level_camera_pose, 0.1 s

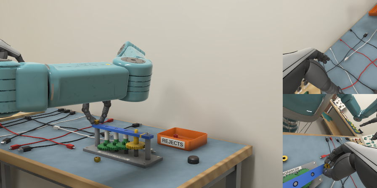R -137 279 1136, 1 100 0, -99 1 12, 11, tips 15 35 124, 24 61 125, 6 60 125. L -449 170 1288, 0 100 0, -62 0 -78, 96, tips 15 12 123, 21 -106 124, 4 -106 125. Base. Camera 375, 0 17 98, 100 1 0
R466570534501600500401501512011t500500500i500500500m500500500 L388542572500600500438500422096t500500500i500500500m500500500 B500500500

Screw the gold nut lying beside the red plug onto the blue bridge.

R466569534500600500418500558000t501513496i499493498m500493497
